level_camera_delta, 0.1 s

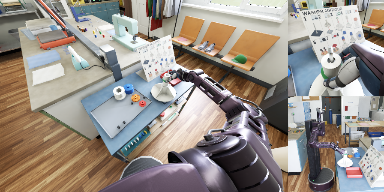R 163 454 520, -67 73 12, 17 0 99, 35, tips 13 6 105, 13 69 105, 5 38 53, -9 35 47, -18 35 43. Base. Head -22 51. Camera 1422, 0 78 62, 100 0 0

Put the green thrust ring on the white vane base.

R500531500501500503485t500509500i500492500m500500500r500500500l500500500 B500500500
